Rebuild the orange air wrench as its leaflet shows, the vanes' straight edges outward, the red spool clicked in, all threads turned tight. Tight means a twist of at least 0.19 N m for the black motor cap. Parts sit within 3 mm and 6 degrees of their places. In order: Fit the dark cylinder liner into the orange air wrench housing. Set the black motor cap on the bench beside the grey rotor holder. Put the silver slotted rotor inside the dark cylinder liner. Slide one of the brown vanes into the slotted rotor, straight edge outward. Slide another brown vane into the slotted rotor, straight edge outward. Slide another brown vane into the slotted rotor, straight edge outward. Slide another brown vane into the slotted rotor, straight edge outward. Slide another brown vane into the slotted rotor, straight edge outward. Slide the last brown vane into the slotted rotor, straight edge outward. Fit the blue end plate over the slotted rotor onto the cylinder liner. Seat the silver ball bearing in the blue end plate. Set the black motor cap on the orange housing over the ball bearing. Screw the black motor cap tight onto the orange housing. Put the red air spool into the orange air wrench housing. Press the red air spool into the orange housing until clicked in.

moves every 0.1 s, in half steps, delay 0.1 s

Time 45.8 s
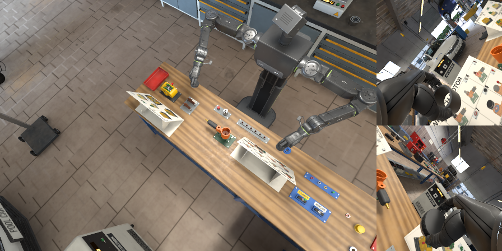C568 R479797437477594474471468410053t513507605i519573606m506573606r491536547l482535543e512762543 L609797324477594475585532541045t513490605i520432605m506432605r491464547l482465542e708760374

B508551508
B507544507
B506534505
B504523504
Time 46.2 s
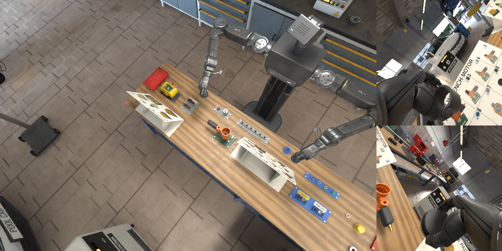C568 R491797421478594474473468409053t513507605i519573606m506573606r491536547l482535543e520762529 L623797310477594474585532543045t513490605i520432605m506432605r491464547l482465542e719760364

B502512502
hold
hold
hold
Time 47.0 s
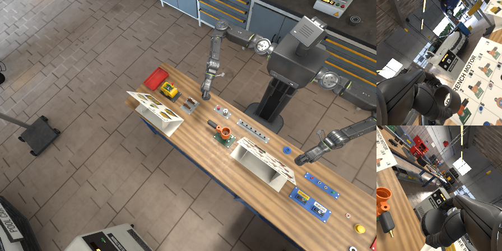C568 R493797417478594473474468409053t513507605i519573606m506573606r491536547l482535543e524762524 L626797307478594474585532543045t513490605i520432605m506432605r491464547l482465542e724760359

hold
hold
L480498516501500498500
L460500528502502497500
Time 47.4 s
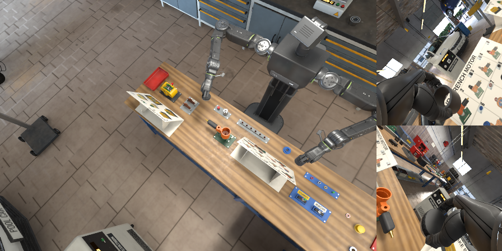C568 R493797417478594473474468409053t513507605i519573606m506573606r491536547l482535543e524762524 L626797307478594474584532543045t513490605i520432605m506432605r491464547l482465542e724760359

L428504546505502496500
L405508559506504494500
L389512570509504494500
L382514575507504493500
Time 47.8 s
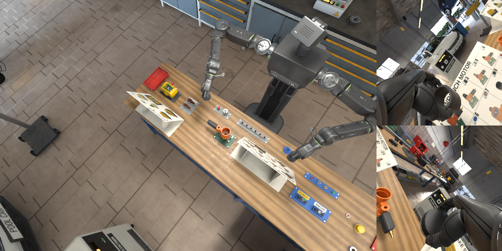C568 R494797417478594474474468409053t513507605i519573606m506573606r491536547l482535543e524762524 L615798314480595477586528543045t513490605i520432605m506432605r491464547l482465542e718767353

L380520579507504493500
Rt501520497i500490499m499491498 L380524579507506493500
L380526579509506494500e365562458
L381528577509506494500e358548468
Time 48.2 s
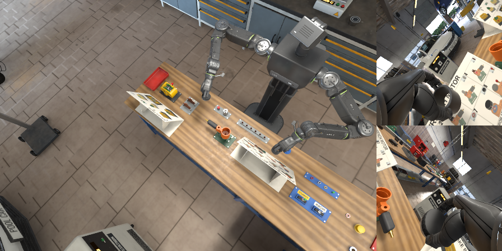C568 R493797417478594474474468409053t513507605i520573605m505572605r491536547l482535543e524762524 L592803328484597483589521541045t513490605i520432605m506432605r491464547l482465542e694782342

L382530575507504493500e361530475
L382534575507504493500e365508480
L385536575507504493500e367494486
L385538575507506493500e370482493
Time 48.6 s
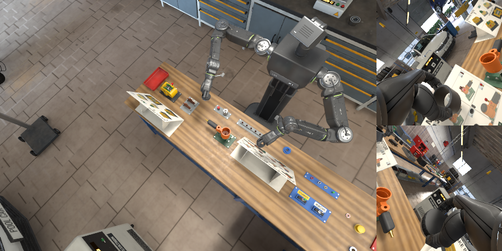C568 R493797417478594474474468409053t513507604i520573605m505572605r491536547l482535543e524762524 L573809340489599488590515540045t513490605i520432605m506432605r491464547l482465542e671786338

L386540573507506493500e370490504
L387542572507506493500e370504519
L387544572509504494500e371514532
L387548572509504494500e376518542
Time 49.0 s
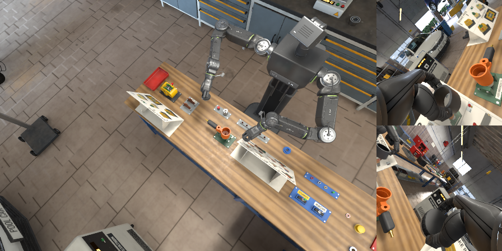C568 R493797417478594473474468409053t513507604i520573605m505572605r491536547l482535543e524762524 L556815351493599492592509538045t513490605i520432605m506432605r491464547l482465542e655785339

L390550571508504496500e379518552
L391554569506504494500e382518561
L398558567506504494500e394518566
L408558559506504494500m499508499
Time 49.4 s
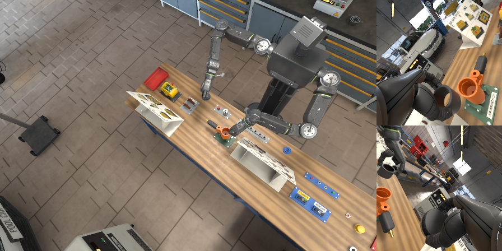C568 R493797418478594474474468409053t513507604i520573605m505572605r491536547l482535543e524762524 L535825364498600497593503536045t513490605i520432605m506432605r491464547l482465542e630788349

L433556542505504496500
L461550527
L485534512
hold
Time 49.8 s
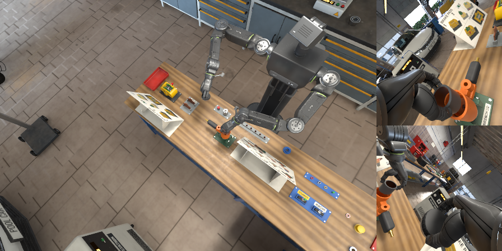C568 R493797418478594473474468409053t513507604i520573605m505572605r491536547l482535543e524762524 L525834370501600499594500535045t513490605i520431605m505432606r491464547l482465542e621791357

L504504498502500501500
hold
hold
hold
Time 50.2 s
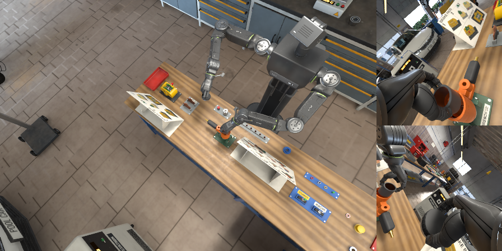C568 R493797417478594473474468409053t513507604i520573605m505572605r491536547l482535543e524762524 L525835370500600500594500535045t513490605i520431605m505432606r491464547l482465542e621791357

L504508501497500501500t500481497i499510499m500509498
L506520499
Ri499490500m501492499 L507530497
L506534499
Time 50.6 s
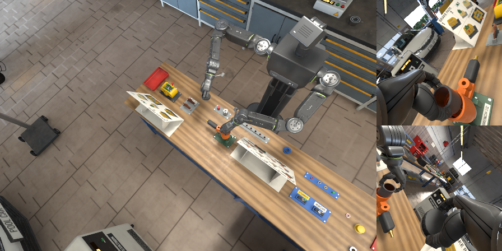C568 R493797418478594473474468409053t513507604i520573605m505572605r491536547l482535543e524762524 L525838370500600499594500535045t512490605i520432605m505432606r491464547l482465542e621793358

L506534499
L504532501
hold
L503510502
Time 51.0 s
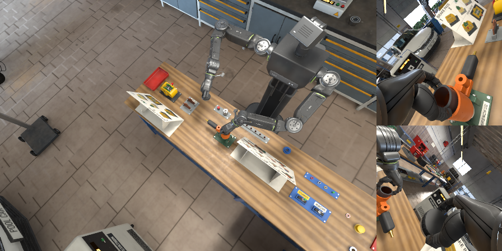C568 R493797418478594473474468409053t513508604i520573605m506573605r491536547l482535543e524762524 L526843370500600499594500535045t512490605i520432605m505432605r491464547l482465542e621795359

hold
hold
L504496501
hold
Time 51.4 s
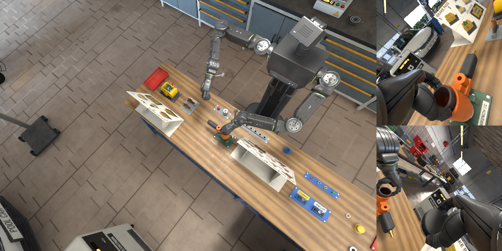C568 R493797417478594473474468409053t513508604i520573605m506573605r491536547l482535543e524762524 L526844370500600499594500535045t512490605i520432605m505432605r491464547l482465542e621796359

Lt500490499i500505500m500505499
Lt500501500i500501500m500501500
L503494499i500499500m500499500
L503492499t500501500i500498500m500498500
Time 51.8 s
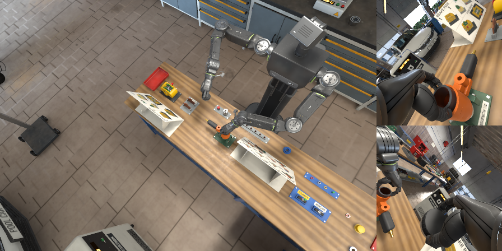C568 R493797418478594473474468409053t513508604i520573605m506573605r491536547l482535543e524762524 L526844370500600499594500535048t512492605i520431606m505432606r491464547l482465542e621796359

L503488499t500502500i500497500m500496500r500500501l500500501
L504480501t500505500i500495500m500494500r500501504l500501503
L504474501r500501503l501502503
L504472501r500501505l500501503
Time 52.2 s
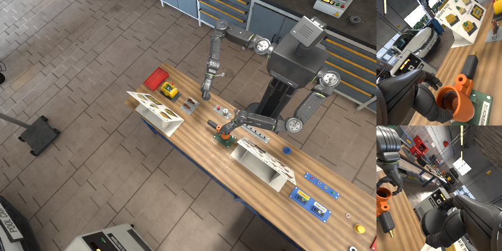C568 R493797418478594473474468409053t513508604i520573605m506573605r491536547l482535543e524762524 L526841369500600499594500535056t512495605i520427606m505426606r491465550l482466545e621795358

L503476502
Lr500500503l500500501
Ll500500501
L503496499r500500502l500500501
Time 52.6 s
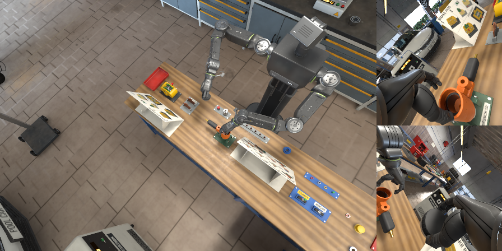C568 R493797418478594473474468409053t513508604i520573605m506573605r491536547l482535543e524762524 L526838370500600499594500535058t512496605i520426606m505425606r492465553l482467547e621794358

Ll500500501
Ll500500501
Lr500501501l500500501
Ll501500501
L506498499l501500501
L507498497l501501502
Ll500500501
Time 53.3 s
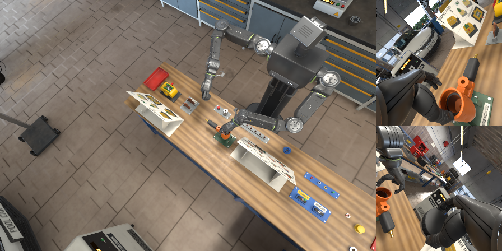C568 R493797418478594473474468409053t513508604i520573605m506573605r491536547l482535543e524762524 L526838369500600499594500535058t512496605i520426606m505425606r492466556l482467549e621793358

Ll500500501
hold
hold
R505518503501498498500 L521488494499498502500e512492486
R504544508505494496500t502519498 L540478486495498504500
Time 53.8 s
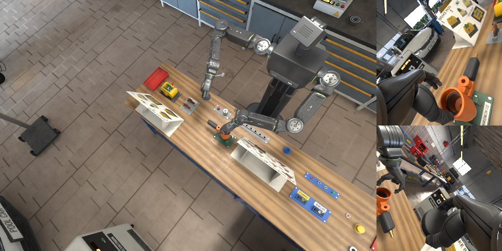C568 R493797418478594473474468409053t513508604i520573605m506573605r491536547l482535543e524762524 L526838369500600499594500535058t512496605i520426606m505425606r492466556l482467550e622793357

R506578513509488494500 L573474474493496507500
R508604517512484493500 L599476463492496509500
R508622520513482492500 L621482456491494511500
R507630522513482492500 L630488452489494512500e626506444
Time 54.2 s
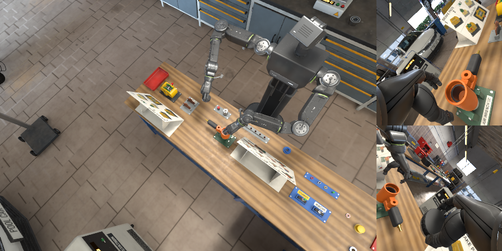C568 R494810420483596476479473406053t514507604i520573605m506573605r491536547l482535543e524763523 L537835365496600495593506536058t512496605i520426606m505425606r492466556l482467550e635794349

R506634523514482490500 L633492452489492512500
R506634523516482491500 L633494452489494512500
R506636523516482491500 L633496452489494509500
R506634523516482494500 L634498450488494511500
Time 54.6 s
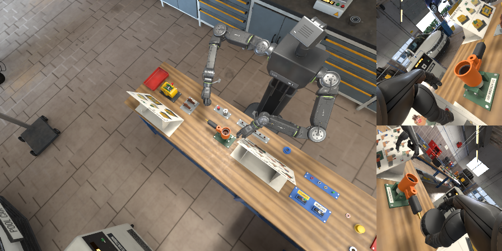C568 R494830423490598482487481403053t514507604i520573605m506573605r491536547l482535543e522767521 L555833357490599489591514539058t512496605i520426606m505425606r492466556l482467550e652794343

R506634523516480494500 L636500451488492511500e647482492
R506634523516480494500 L636500451488492511500
R507634522516480494500 L636500451489492509500
R507632522515482496500 L634502450489494509500
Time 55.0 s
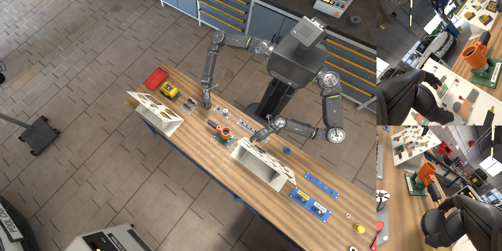C568 R495855427497600491498491400053t514507604i520573605m506573605r491536547l482535543e520779514 L579833348483597481588524542058t512496605i520426606m505425606r492466556l482467550e682791341

R507620519514484497500 L634500450489494509500
R504604515513486499500 L634500450491496506500
R505580511510490499500e501548462 L634500450
R503558507 L633500449497498501500
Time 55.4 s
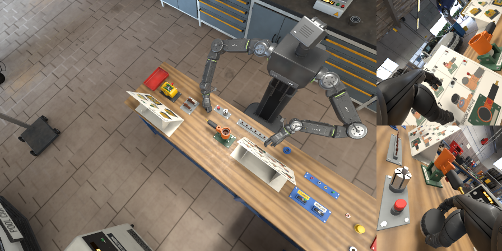C568 R496875430500600498507498400053t514507604i520573605m506573605r491536547l482535543e520790507 L600833339479594474585531543058t512496605i520426606m505425606r492466556l482467550e706782347

R501534503 L631500451
L631498451
L628498453500500500500
L619498454
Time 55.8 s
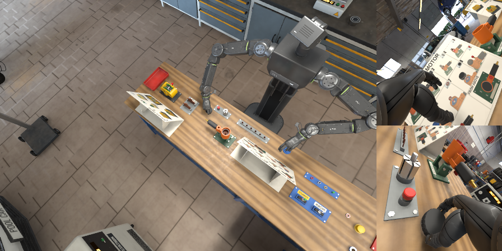C568 R496881431500600500509500400053t514507604i520573605m506573605r491536547l482535543e521793505 L622833331478594473585532543058t512496605i520426606m505425606r492466556l482467550e722768357

L599498463
R502498501 L577498472
L547498483
hold
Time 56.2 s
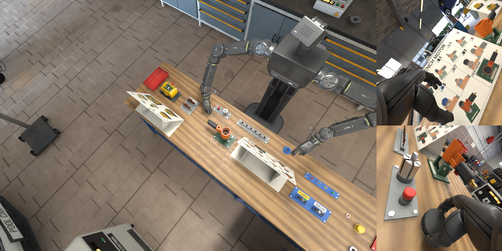C568 R496881431500600500509500400053t514507604i520573605m506573605r491536547l482535543e521793505 L637832324478594474585532543058t512496605i520426606m505425606r492466556l482467550e728759364

hold
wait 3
Rt500519497m499491499
L499500504
hold
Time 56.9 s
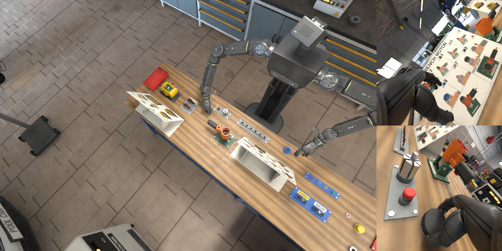C568 R496881431500600500509500400053t514508604i520573605m505573605r491536547l482535543e521793505 L639833324479594474585531543058t512496605i520426606m505425606r492466556l482467550e728758364

hold
hold
hold
hold
R502500501t500514499i499492500m500493500
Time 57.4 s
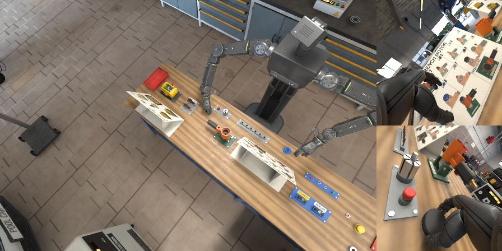C568 R496881431500600500509500400053t513508604i520573605m505573605r491536547l482535543e521793505 L639833324479594474585531543058t512496605i520426606m505425606r492466556l482467550e728758364

Rt500505500i500497500m500498500
Rt500499500i500501500m500501500
R501500503t500499500
Rt500499500i500502500m500502500
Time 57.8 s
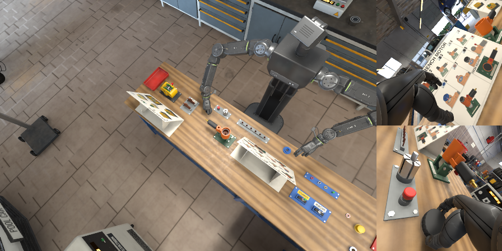C568 R496881431500600500509500400057t513505604i520575605m505574606r491536547l482535543e521793505 L639833324478594474585531543058t512496605i520426606m505425606r492466556l482467550e728758364

Rt500498500i500503500m500502500
Rt500494500i500506500m500506500r500499501l500500501
Rt500491500i500508500m500508500r500499504l500499503
Rt500493500i500505500m500505500r500499503
Ri500501500r500499506l501498503
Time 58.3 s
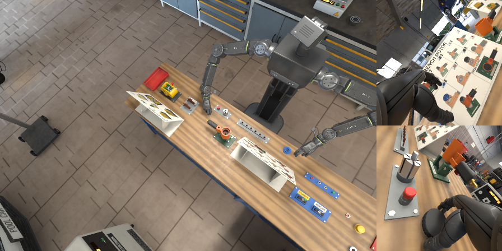C568 R496882431500600500509500400073t513497604i520583605m505582606r491535550l481534546e521793505 L639833324478594474585531543058t512496605i520426606m505425606r492466556l482467550e728758364

R500496500i500498500l501499503
R502486501
R502474501r500500502
R502466501l500500502
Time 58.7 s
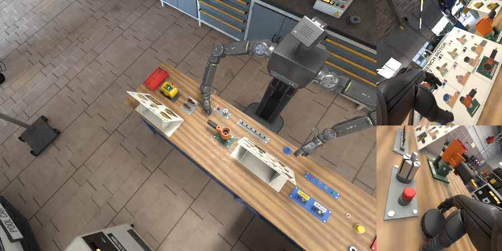C568 R496880431500600500509500400072t513496604i520581606m505582606r491534555l482533549e520792505 L639833324479594474585531543058t512496605i520426606m505425606r492466556l482467550e728758364

R502464501
R502474501
hold
hold
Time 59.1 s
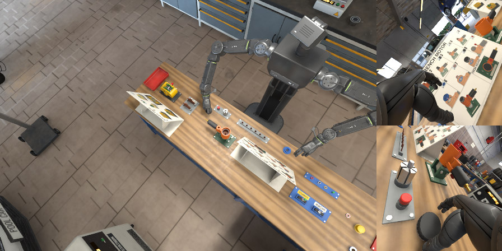C568 R496875431500600500509500400072t513496604i520581606m505582606r491534555l482533550e520789507 L639833324478594474585531543058t512496605i520426606m505425606r492466556l482467550e728758364

hold
R501498503
hold
Ri500501500m500499499
Rt500499500i498503500m499487497
Rt500496500i496505499m499468486
Rt500494499i494506498m500459467
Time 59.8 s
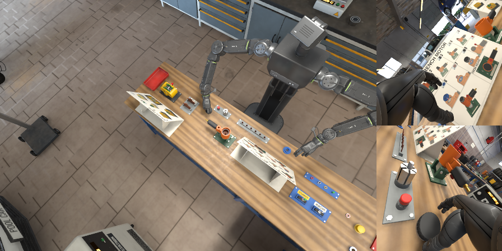C568 R496875431500600500509500400072t513496604i519583606m505578605r491534555l482533550e520789507 L639833324478594474585531543058t512496605i520426606m505425606r492466556l482467550e728758364

Rt500495499m501470463
Rt500497499i497503499m501487472
hold
hold
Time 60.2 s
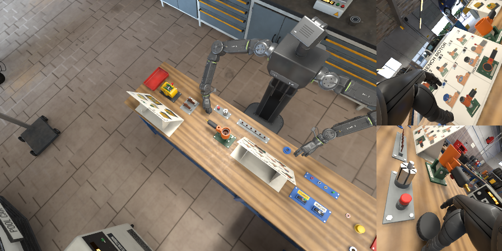C568 R496875431500600500509500400060t513490603i513589604m505537565r491534555l482533550e520789507 L639833324479594474585531543058t512496605i520426606m505425606r492466556l482467550e728758364

hold
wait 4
R513480499t500510502i500489502
R528460494t500516502i500483502
R558440486t500515501i500484501
